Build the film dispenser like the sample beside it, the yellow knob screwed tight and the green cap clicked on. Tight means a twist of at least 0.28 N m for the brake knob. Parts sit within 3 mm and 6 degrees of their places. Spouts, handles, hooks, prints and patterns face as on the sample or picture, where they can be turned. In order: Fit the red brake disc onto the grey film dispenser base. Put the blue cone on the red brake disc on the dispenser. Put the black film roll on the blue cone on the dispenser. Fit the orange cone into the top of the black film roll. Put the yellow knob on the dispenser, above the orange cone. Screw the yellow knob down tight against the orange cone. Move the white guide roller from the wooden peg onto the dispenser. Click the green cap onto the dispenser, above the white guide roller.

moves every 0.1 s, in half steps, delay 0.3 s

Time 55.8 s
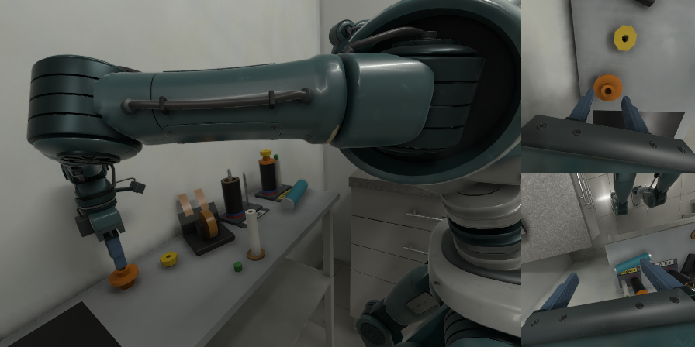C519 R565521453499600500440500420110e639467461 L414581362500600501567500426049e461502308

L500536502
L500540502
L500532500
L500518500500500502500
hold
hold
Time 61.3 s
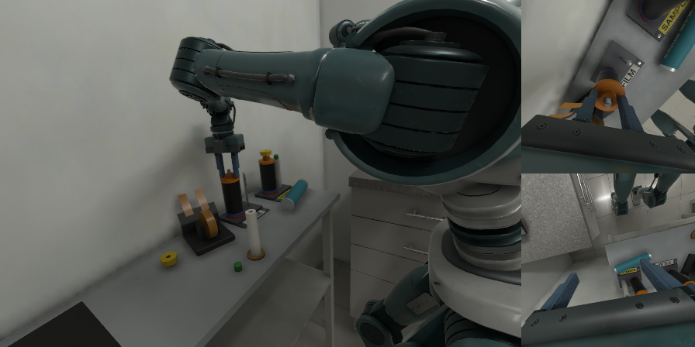C519 R565521453499600500440500420110e639467461 L471562430500600500595499469038e478491357

L460486420503478503500e466464421
L449500413503462503500
L443516414503450503500
L440530419506442501500
L437534421508438502500
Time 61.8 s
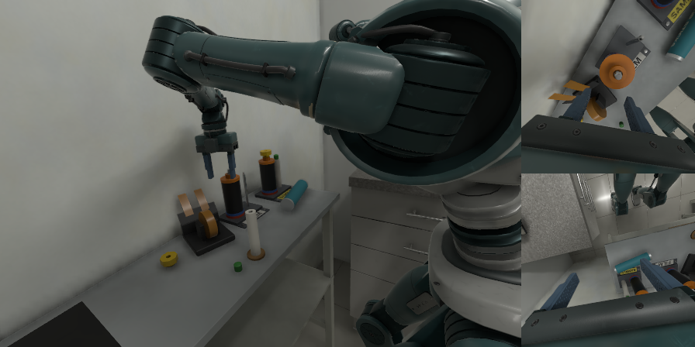C519 R565521453499600500440500420110e639467461 L466558418499600501597501477061e472485345

L437536422508436502500e478518424
L437538422508436502500e480528425
L437542422510436502500e482538423
L440546427510440502500e486540431
L451558440508452502500e490544448
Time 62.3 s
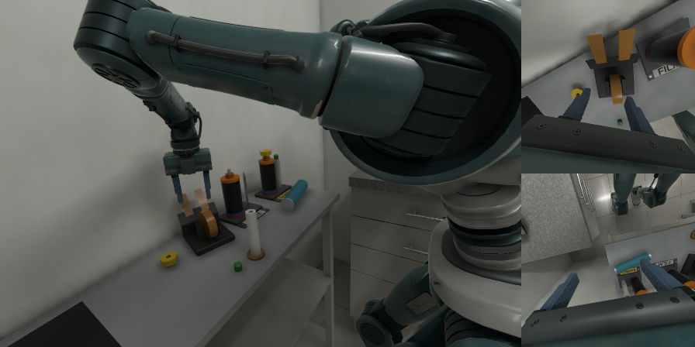C519 R565521453499600500440500420110e639467461 L448567394495600506593503537061e464487319

L462570453506462501500e492550467
L478562474502478500500
L490544489502492500500
L500522498
L500508500500500500500
